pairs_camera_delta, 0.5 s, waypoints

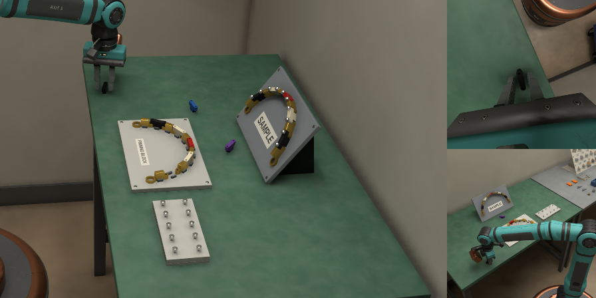R -335 -179 2097, -9 84 53, -99 -10 -2, 26. Camera 1027, 9 -84 -54

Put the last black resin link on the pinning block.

position x=+0 y=+1 z=+0 rotation rx=-0.1 ry=+0.2 rz=-0.4 grip=-26
